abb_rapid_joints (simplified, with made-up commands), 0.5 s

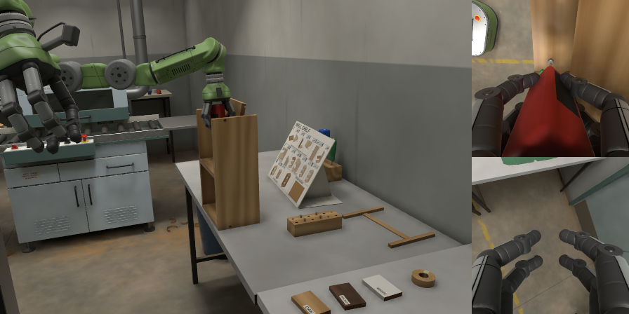R joints 35 26 76 31 46 -129 96, 578 -546 523, 41 -29 -87, 2 -95 33, 21, tips 19 -19 147, 18 19 147, -18 19 147, -18 -18 147. L joints 10 57 22 29 55 -133 -117, 704 273 361, 6 -10 -99, 92 38 2, 22, tips 20 18 145, 18 -20 145, -18 -16 144, -18 16 144. Torso joints 818. Base. Camera 872 -1065 640, -8 96 -28, 100 7 -4
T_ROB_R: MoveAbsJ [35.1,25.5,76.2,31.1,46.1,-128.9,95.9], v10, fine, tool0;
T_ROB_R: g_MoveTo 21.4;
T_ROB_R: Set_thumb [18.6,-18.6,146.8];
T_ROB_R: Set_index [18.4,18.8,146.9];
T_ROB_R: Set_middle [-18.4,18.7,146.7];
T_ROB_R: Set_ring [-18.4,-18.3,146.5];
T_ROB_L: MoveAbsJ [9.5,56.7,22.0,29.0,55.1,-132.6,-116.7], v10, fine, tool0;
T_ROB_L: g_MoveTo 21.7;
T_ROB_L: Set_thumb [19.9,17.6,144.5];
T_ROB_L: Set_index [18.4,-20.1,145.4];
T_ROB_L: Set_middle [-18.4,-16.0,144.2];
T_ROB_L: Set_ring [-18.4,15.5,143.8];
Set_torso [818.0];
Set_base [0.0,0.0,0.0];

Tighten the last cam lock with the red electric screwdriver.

T_ROB_R: MoveAbsJ [35.0,25.5,76.2,31.1,46.1,-128.9,95.9], v10, fine, tool0;
T_ROB_L: MoveAbsJ [9.7,56.3,22.2,29.1,54.6,-133.2,-116.6], v20, fine, tool0;
T_ROB_L: g_MoveTo 6.6;
T_ROB_L: Set_thumb [17.7,-14.8,125.4];
T_ROB_L: Set_index [18.4,28.9,108.4];
T_ROB_L: Set_middle [-18.4,28.0,113.2];
T_ROB_L: Set_ring [-17.4,-27.5,112.9];
